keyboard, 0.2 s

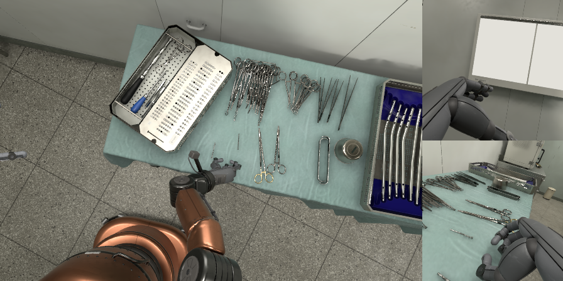R 46 1036 56, 10 83 55, 98 0 -18, 10, tips 14 24 90, 14 56 91, 5 36 62, -8 34 55. L -380 605 86, 81 35 47, 34 37 -86, 81, tips 13 10 103, 18 -89 104, 3 -89 105, -11 -90 102. Camera 1072, 0 99 11, 100 0 0

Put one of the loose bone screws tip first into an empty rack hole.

R> d18 r3 w17 q4 x1
